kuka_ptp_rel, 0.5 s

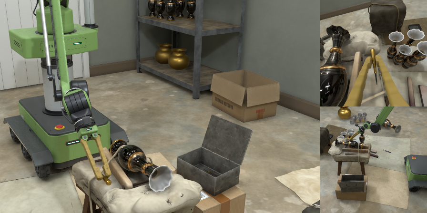R joints 15 75 154 15 46 -20, 975 -205 384, 72 0 -70, -1 -100 -1, 10. Torso joints 21. Camera 1983 -653 1026, -78 51 -36, 55 84 1

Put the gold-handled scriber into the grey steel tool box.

PTP_REL {A1 0.02, A2 -0.50, A3 -0.05, A4 0.03, A5 0.00, A6 -0.03}
GRIP(0.0)
